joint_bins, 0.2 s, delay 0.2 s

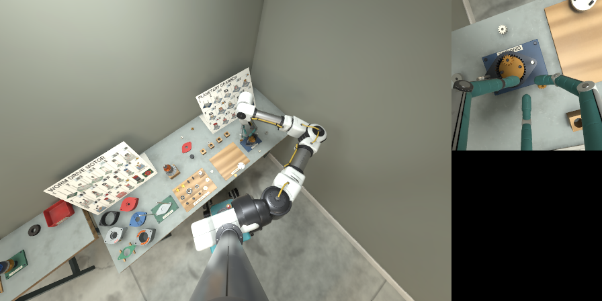R joints 80 60 -76 116 93 -106 -5, 479 -313 92, -21 -8 -97, 46 87 -17, 27, tips 0 -20 200, 18 10 200, -17 10 200. Torso joints 313. Base. Camera 86 -28 1012, 34 -11 -93, -33 -94 0

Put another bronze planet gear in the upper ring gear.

139 114 109 109 136 128 149 40 128 127 128 128 128 128 128 128 128 128 128 128 128
